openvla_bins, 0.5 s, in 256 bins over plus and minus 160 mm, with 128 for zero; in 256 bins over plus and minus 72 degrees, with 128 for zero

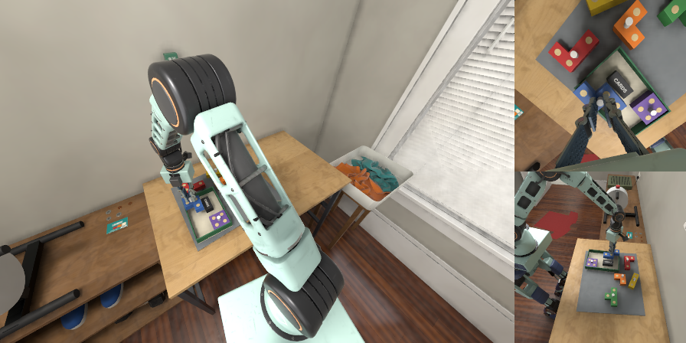R -288 109 734, 0 70 71, 100 -5 6, 14. Base. Camera 703, 0 -70 -71

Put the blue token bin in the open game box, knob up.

128 133 134 128 128 128 0 128 128 128
